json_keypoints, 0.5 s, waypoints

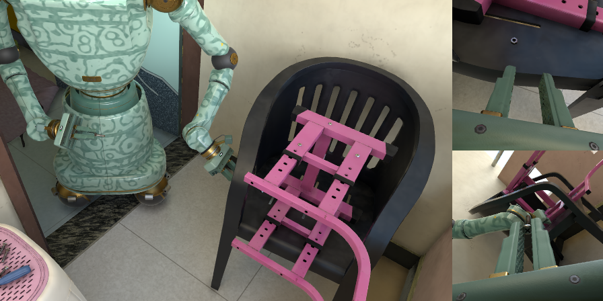R 308 8 587, 40 90 20, 80 -23 -55, 11. L 403 482 469, 39 70 -60, 85 -53 -6, 28. Camera 1250 246 1389, -72 15 -67, 12 99 10
{"right": {"points": [260.3, -99.3, 563.7, 296.0, 11.7, 595.9, 320.5, 4.5, 578.9]}, "left": {"points": [356.7, 397.8, 540.9, 424.0, 468.8, 467.3, 382.9, 494.3, 470.2]}}

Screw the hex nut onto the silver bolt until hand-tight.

{"right": {"points": [253.7, -130.2, 562.4, 296.6, -21.4, 592.8, 320.8, -34.6, 593.2]}, "left": {"points": [395.8, 457.6, 525.1, 443.7, 545.6, 454.7, 396.7, 557.6, 454.4]}}
